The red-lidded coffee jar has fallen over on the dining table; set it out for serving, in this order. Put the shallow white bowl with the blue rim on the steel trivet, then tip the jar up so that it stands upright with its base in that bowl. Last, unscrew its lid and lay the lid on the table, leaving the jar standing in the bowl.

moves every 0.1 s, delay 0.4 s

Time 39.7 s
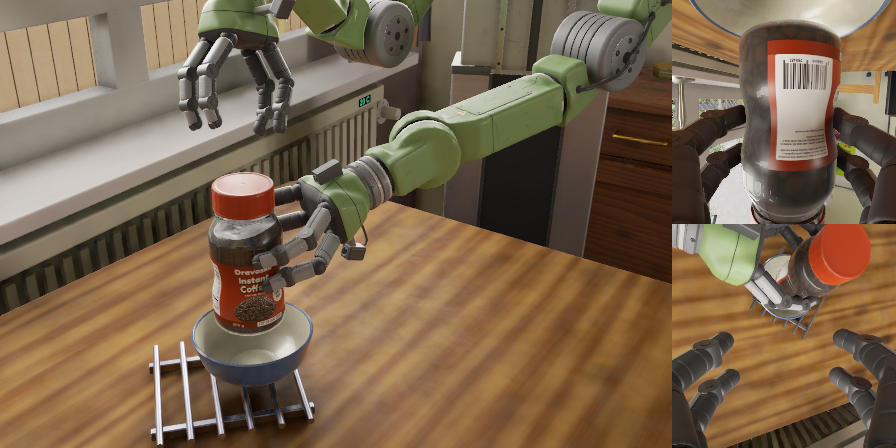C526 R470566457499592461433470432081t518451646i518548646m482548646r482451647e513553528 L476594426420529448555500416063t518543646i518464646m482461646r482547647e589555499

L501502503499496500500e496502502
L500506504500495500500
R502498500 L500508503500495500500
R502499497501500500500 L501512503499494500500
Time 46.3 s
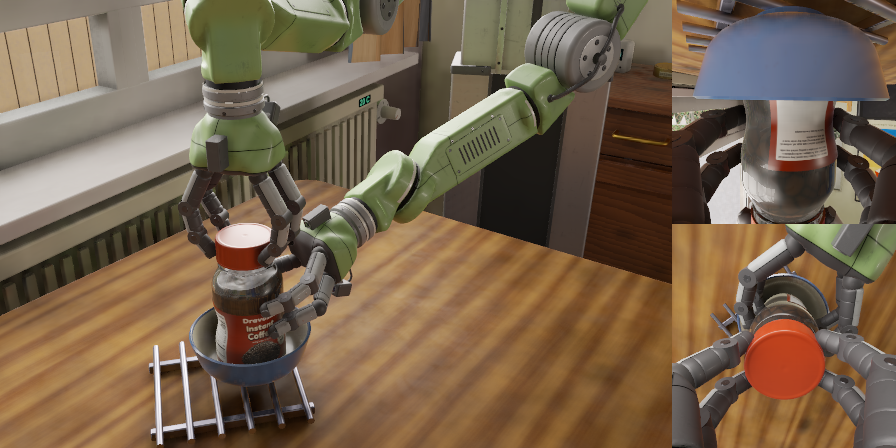C526 R474590426501600501598500478047t519469645i518533646m482532646r482468646e506535495 L475610427429529436567499426063t518543646i518464646m482461646r482547647e580555499

R502497501499444499500 Li499548479m499552478r499447483
R502497501499443499500 Li499548479m499552478r499447483
R502496501500443499500e498486498 Li499548479m499552478r499447483
R502496501500443499500e498485498 Li499548479m499552478r499447483
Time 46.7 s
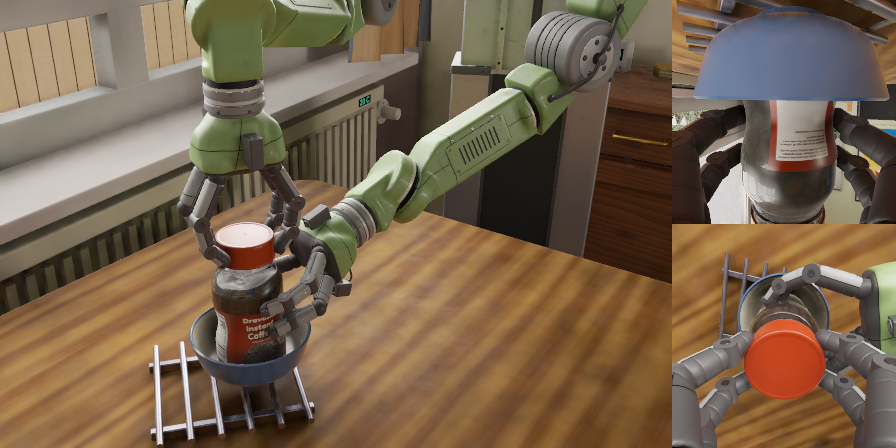C526 R474590425500600501582500557047t519469645i518533646m482532646r482468646e506532496 L475610427429529436567499426063t518543646i518464646m482461646r482547647e580555499

R502496501500444499500e498489498 Li499548479m499552478r499447483
R502496501499444499500e498496498 Li499548479m499552478r499447483
R502496501499443499500e498498498 Li499548479m499552478r499447483
R501496501500444499500e498500498 Li499548479m499552478r498447483
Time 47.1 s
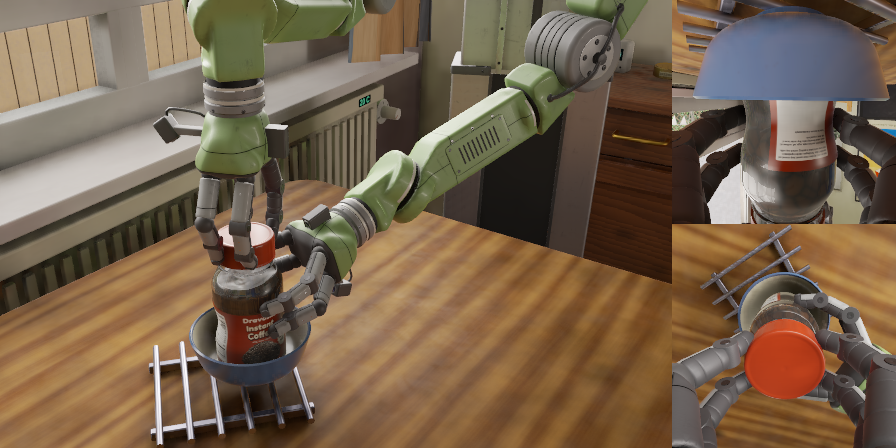C526 R474590425500600501515499599047t519469645i518533646m482532646r482468646e507529496 L475610427429529436567499426063t518543646i518464646m482461646r482547647e580554499

R501497501500450499500 Li499548479m499552478r498447483
R501497501500457499500 Li499548479m499552478r498447483
R501498502500468499500e499502499 Li499548479m499552478r498447483
R501499501500477500500 Li499548479m499552478r498447483
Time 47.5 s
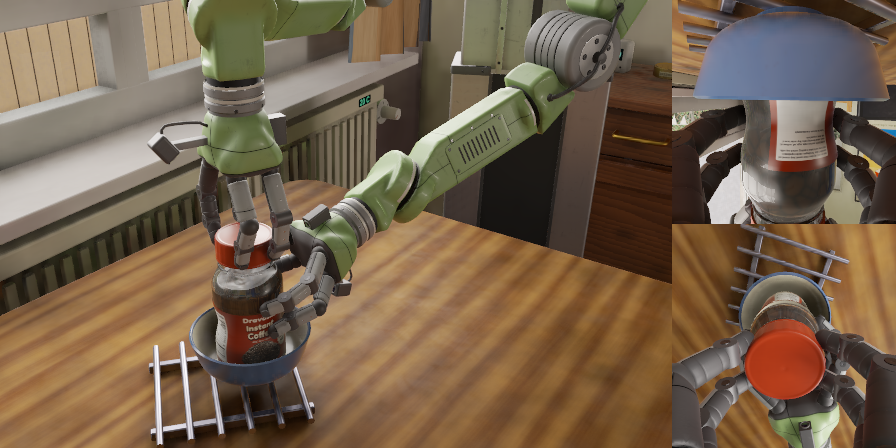C526 R474590425500600500438500579047t519469645i518533646m482532646r482468646e507527496 L475610427429529436567499426063t518543646i518464646m482461646r482547647e579554499

R501499501500488500500 Li499548479m499552478r498447483
R501497501 Li498548479m499552478r498447483
R501496502t499532487i501452477m501452477r501547477 Li498548479m498552478r498447483
R501496501500500500500i501452477m501452477r501547477 Li498548479m498552478r498447483
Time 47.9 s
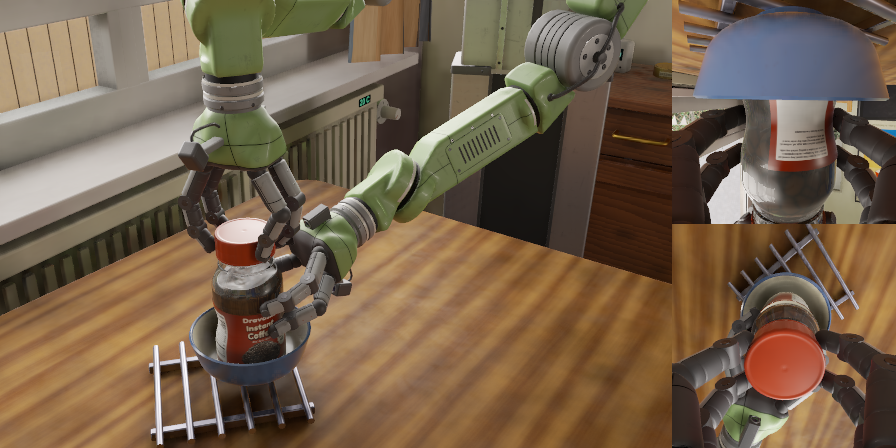C526 R474589425501600500406501533047t519469645i518533646m482532646r482468646e506526496 L475610427429529436567499426063t518543646i518464646m482461646r482547647e579554499

R501497501i501452477m501452477r501547477 Li498548479m498552478r498447483
Ri501452477m501452476r501547477 Li498548479m498552478r498447483
Ri501452477m501452476r501547477 Li498548479m498552478r498447483
Ri501452477m501452476r501547477 Li498548480m498552478r498447483
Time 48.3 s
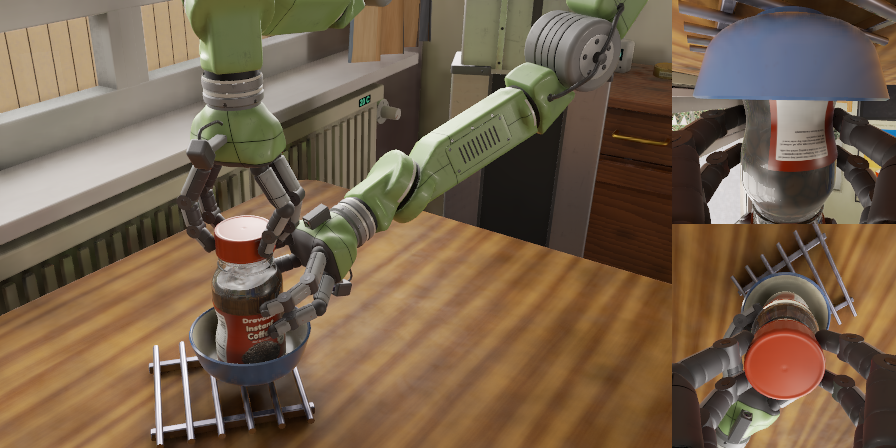C526 R474588426501600500404501527047t519469645i518533646m482532646r482468646e506526496 L475610427429529436567499426063t518543646i518464646m482461646r482547647e579554499

Ri501452477m501452477r501547477 Li498548480m498552478r498447483
Ri501452477m501452477r501547477 Li498548479m498552478r498447483
Ri501452476m501452476r501547477 Li498548479m498552478r498447483
R501500500i501452477m501452476r501547477 Li498548479m498552478r498447483
Ri501452477m501452476r501547477 Li498548480m498552478r498447483
Ri501452477m501452476r501547477 Li498548480m498552478r498447483
Ri501452476m501452476r501547477 Li498548480m498552478r498447483
Ri501452476m501452476r502547477 Li498548479m498552478r498447483
R501497501i502452477m502452476r502547477 Li498548479m498552478r498447483
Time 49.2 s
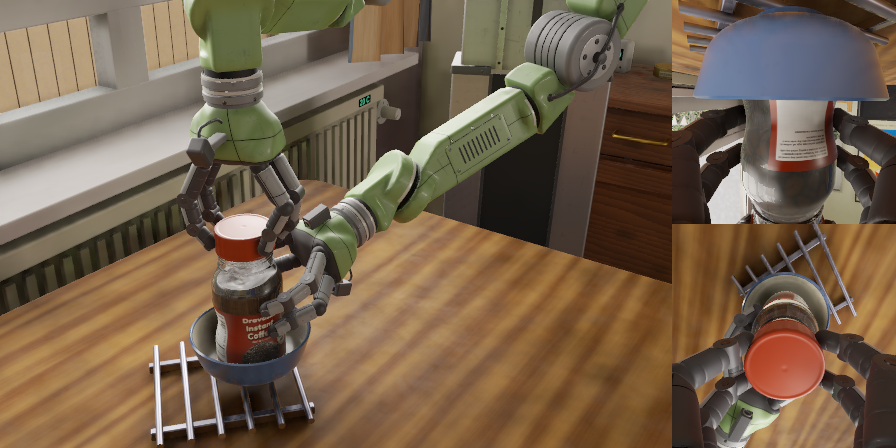C526 R474588425501600500404501527047t519469645i518533646m482532646r482468646e506526496 L475610427429529436567499426063t518543646i518464646m482461646r482547647e579554499

R501494501i502452477m502452476r502547477 Li498548480m498552478r498447483
R501490501i502452477m502452476r502547477 Li498548480m498552478r498447483
R501486501i502452477m502452476r502547477 Li498548480m498552478r498447483
R498481505i502452477m502452476r502547477 Li498548480m498552478r498447483
R494475511i502452477m502452476r502547477 Li498548480m498552478r498447483
R486478522500503500500i502452477m502452476r502547477 Lt500481497i499527493m499529493r499471496
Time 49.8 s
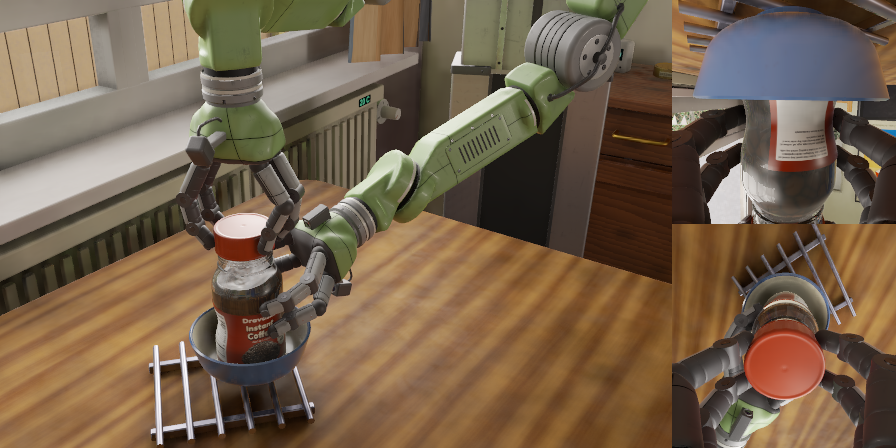C526 R474587425501600500404501527047t519469645i518533646m482532646r482468646e506526496 L475610427429529436567499426063t518543646i518464646m482461646r482547647e579554499

R476488535500506500500i502452477m502452476r502547477 Lt500501500i500501500m500501500r500500501
R469497544501509500500i502452477m502452476r502547477 Li500499500m500499500r500501500
R467499547501511500500i502452477m502452476r502547477 Lt500501500i500499500m500499500r500501500
R468500547500513501500i502452477m502452476r502547477 Lt500501500i500499500m500499500r500501500
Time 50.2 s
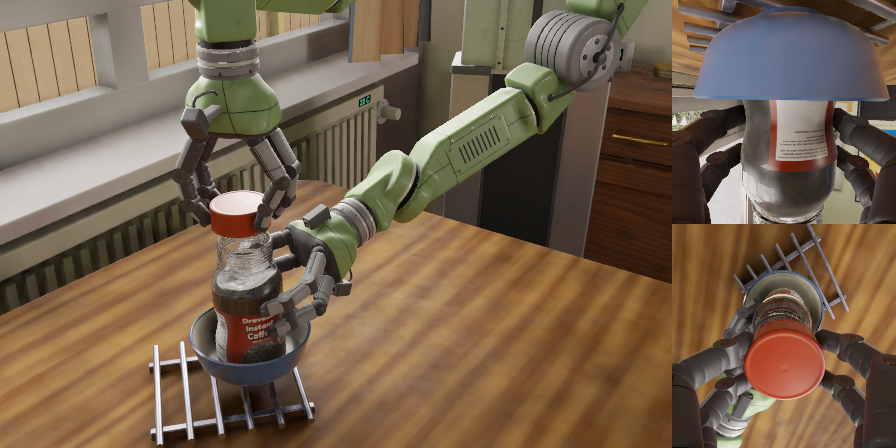C526 R473579427501600500404501527047t519469645i518533646m482532646r482468646e506523497 L475610427429529436567499426063t518543646i518464646m482461646r482547647e579554499

R468501547501513501500i502452477m502452476r502547477 Lt500502500i500498500m500498500r500501500
R469506545501513500500i502452477m502452476r502547477e493510520 Lt500508500i500487500m500488500r500508500
R470515543501513500500i502452477m502452476r502547477e493515517 Lt500513500i500479500m500483500r500513500
R475528537501513501500i502452477m502452476r502547477 L501498500t500510500i500482500
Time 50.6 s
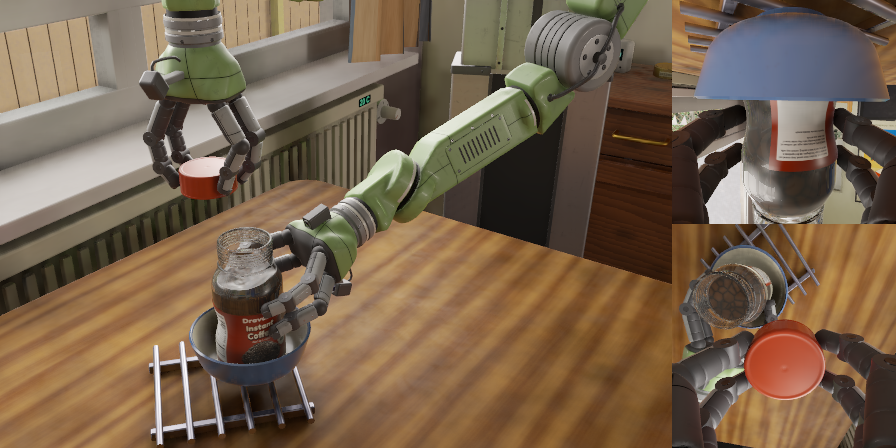C526 R461576444501600500407501538047t519469645i518533646m482532646r482468646e504523507 L475610428429529436567499426068t518546646i518462646m482459646r482550647e580554499

R482541527501512501500i502452477m502452476r502547477 Li500490500m500492500r500505500
R490551516500512501500i502452477m502452476r502547477 Lr500499500
R496554507500513501500i502452477m502452476r502547477 Lr500496500
R500555502500513501500i502452477m502452476r502547477 Lr500496500
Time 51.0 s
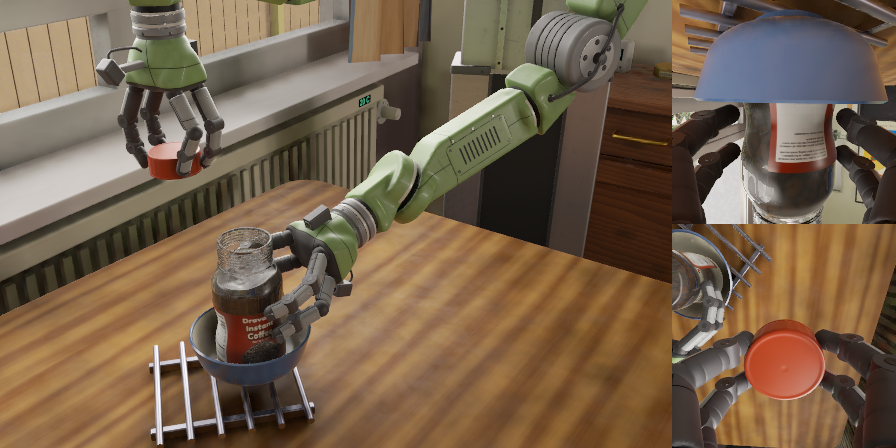C526 R446581464501600500418501557047t519469645i518533646m482532646r482468646e501529519 L475610427429530436567499426092t518556646i518447647m482447647r482560647e580555499

R502556500500512501500i502452477m502452476r502547477
R502554500499510501500i502452476m502452476r502547477
R502548499499506501500i502452476m502452476r502547477
R502538499499503501500i502452477m502452476r502547477
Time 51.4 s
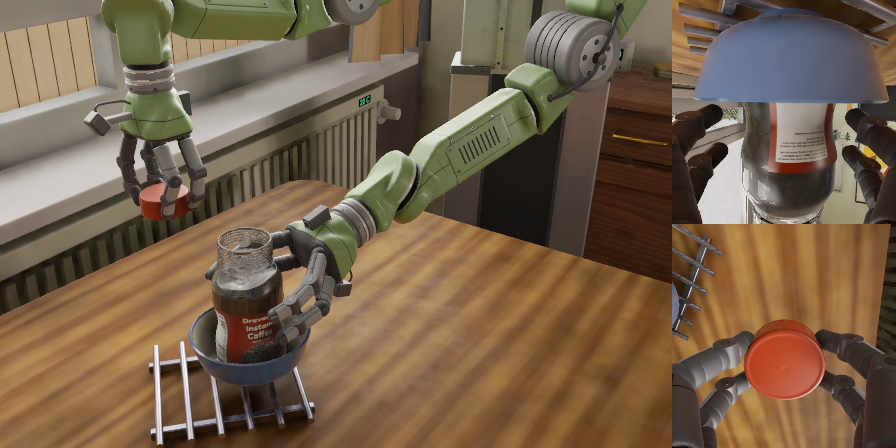C526 R442600470501600500428500569047t519469645i518533646m482532646r482468646e501538520 L475610427429530436567499426101t518558646i518441647m482442647r482561647e580555499

R502528499i502452477m502452476r502547477
R502518500i502452477m502452476r502547477
R501512500i502452477m502452476r502547477
R501507500t499517495i501473492m501473492r501526492
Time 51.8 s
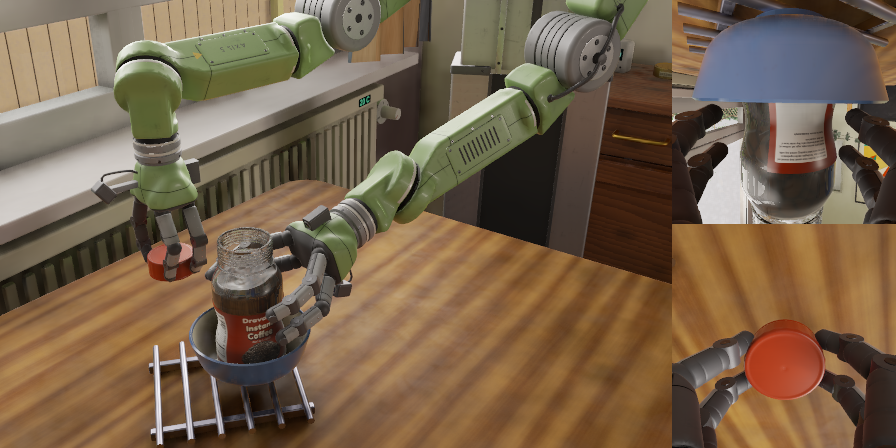C526 R442624470501600500439500579047t519469645i518533646m482532646r482468646e499547519 L475610427429530436567499426101t518558646i518441647m482442647r482558647e580555499

Rt500499500i500499500m500499500r500501500
Ri500501500m500501500r500499500
Rt500499500i500501500m500501500r500499500
Rt500499500i500501500m500501500r500499500
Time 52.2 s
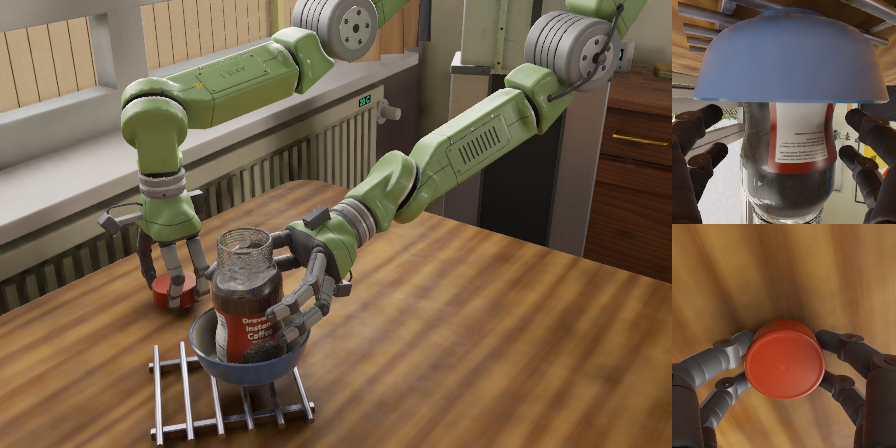C526 R442632470500600500439500579047t519469645i518533646m482532646r482468646e499549519 L475610427429529436567499426101t518558646i518441647m482442647r482558647e580555499

Rt500498500i500502500m500502500r500498500
Rt500492500i500508500m500508500r500492500
Rt500491500i500509500m500509500r500491500
Rt500494500i500505500m500506500r500494500
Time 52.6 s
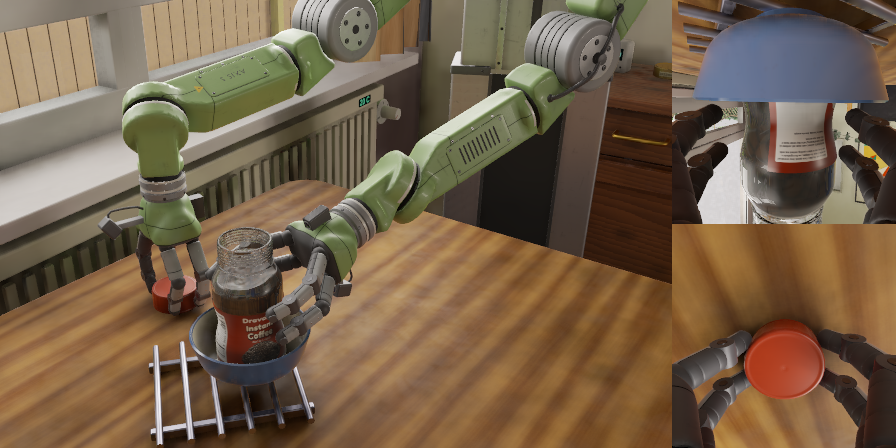C526 R442632470500600500439500579053t519466646i518535646m482535646r482465646e499549519 L475610427429529436567499426101t518558646i518441647m482442647r482558647e580555499

Rt499498501m500502500r500498500
hold
hold
hold
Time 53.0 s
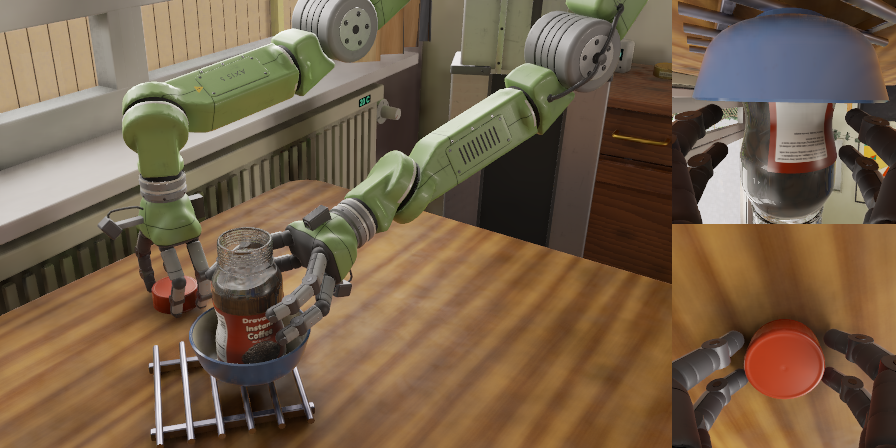C526 R442632470500600500439500579067t519459646i518542646m482542646r482458646e499549519 L475610427429529436567499426101t518558646i518441647m482442647r482558647e580555499

hold
hold
L502498502
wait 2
L502499501
R501498501t500497500i500502500m500502500r500497500 Lt500502501i500498500m500498500r500502500
R501494501t500493500i500507500m500507500r500493500 L504497503
R502488501 L508495506
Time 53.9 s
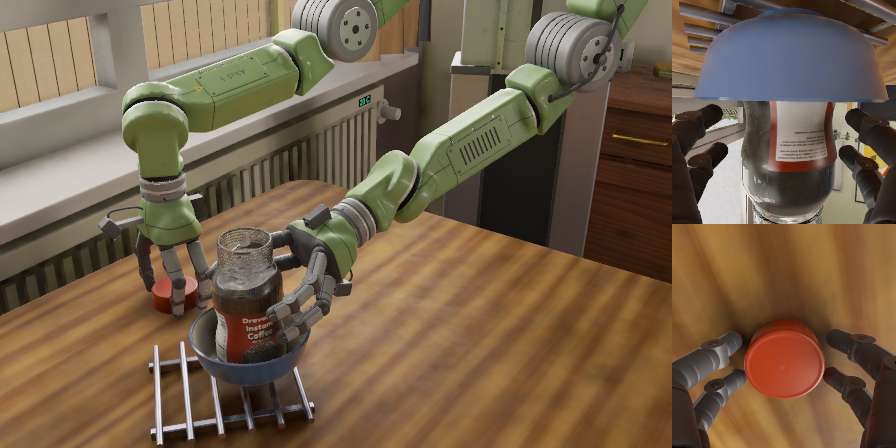C526 R442632470500600500439500579068t518458647i518542646m482543646r482458646e499549519 L475610428429529436567499426101t518558646i518441647m482442647r482558647e580555499

R503477502499500501500m500505500 L514492511
R504467503498500503500 L519488516
R508460507494500507500 L526483522
R512458510490500511500 L531479525
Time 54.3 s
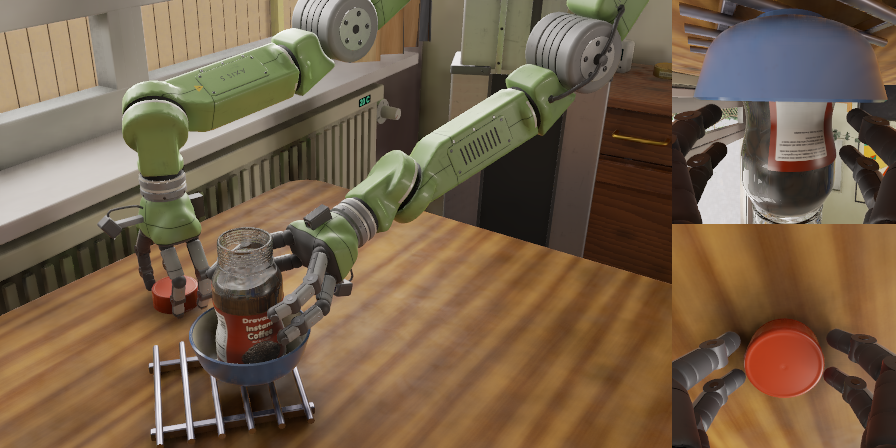C526 R442632470500600500439500579073t518455647i518544646m482544646r482455646e499549519 L475610428429529436567499426104t518560647i518440647m482441647r482560647e581556500

R513461512489500512500 L534475524
R512468510491500511500 L533473519
R509479507494500507500 L527475512e530510514
R505488504496500504500e513497511 L520479506e521507510
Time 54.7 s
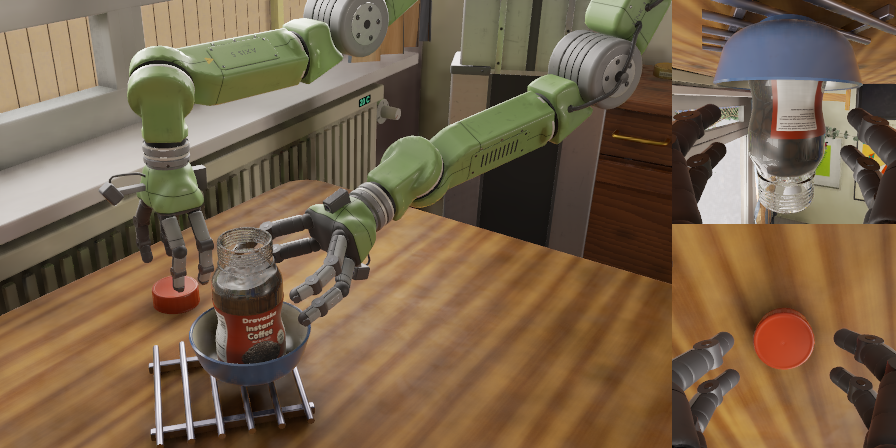C526 R443619471495600495439500579082t518451647i518549646m482549646r482451646e505548524 L482606434429530436567499426104t518560647i518440647m482440647r482560647e593563507

R502495502 L513485502e513504506
L508490500e508501503
L504495500e503501501
hold
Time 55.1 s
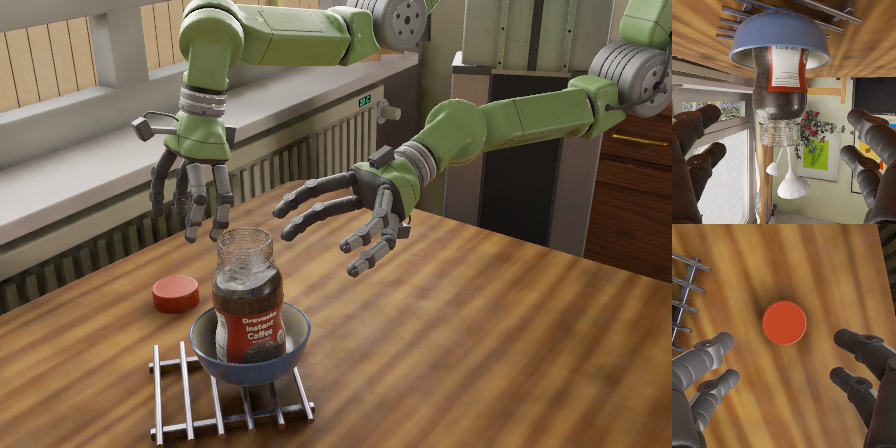C526 R448605475479596482439502579082t518451647i518549646m482549646r482451646e519549537 L496595442429530436567499425104t518560647i518440647m482440647r482560647e611570516

L502499501
hold
hold
hold
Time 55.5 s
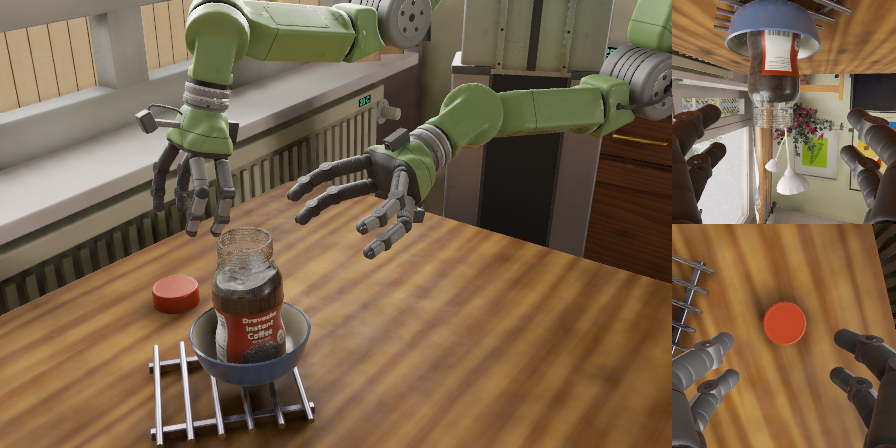C526 R448605475479596481439502579082t518451647i518549646m482549646r482451646e520548537 L499591442429530436567499426104t518560647i518440647m482440647r482560647e613570517

hold
L501500500
hold
L501500500
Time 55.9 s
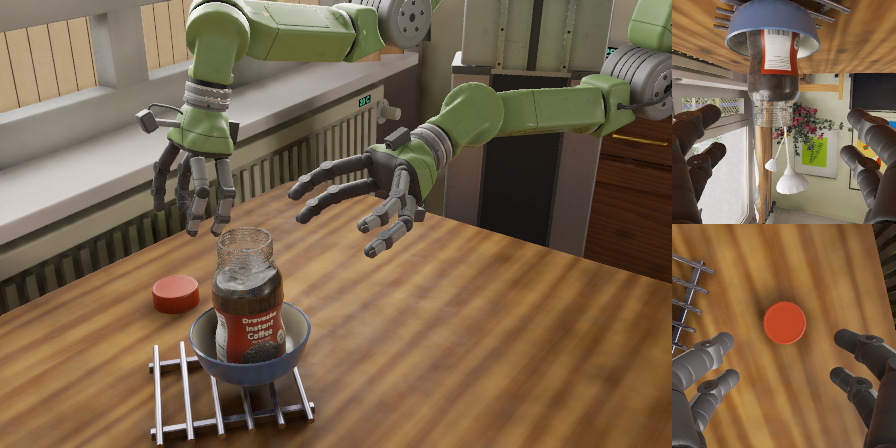C526 R448605475479596481439502579082t518451647i518549646m482549646r482451646e520548537 L499591442429530436567499426104t518560647i518440647m482440647r482560647e613570517

hold
hold
L501499501
hold
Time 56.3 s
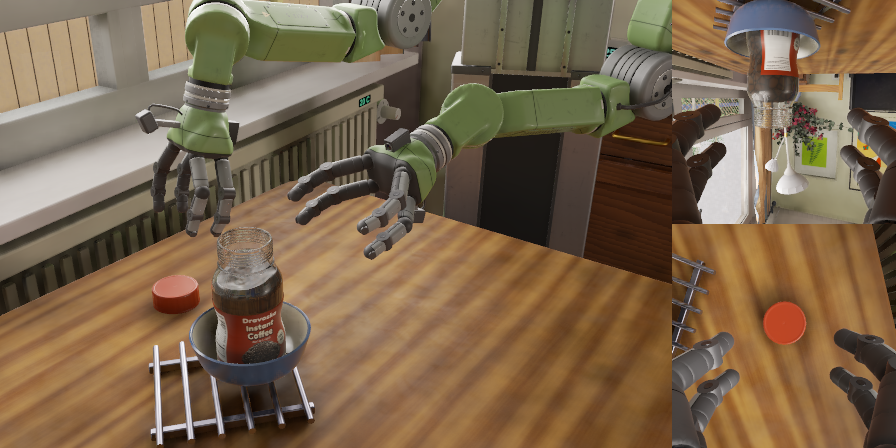C526 R448605475479596481439502579082t518451647i518549646m482549646r482451646e520548537 L499591442429530436567499426104t518560647i518440647m482440647r482560647e613570517

hold
hold
hold
hold
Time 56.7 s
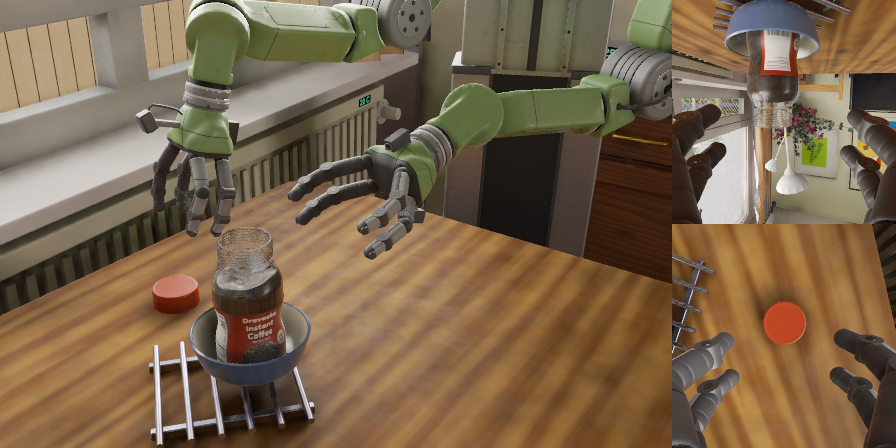C526 R448605475479596481439502579082t518451647i518549646m482549646r482451646e520548537 L499591442429530436567499426104t518560647i518440647m482440647r482560647e613570516

done
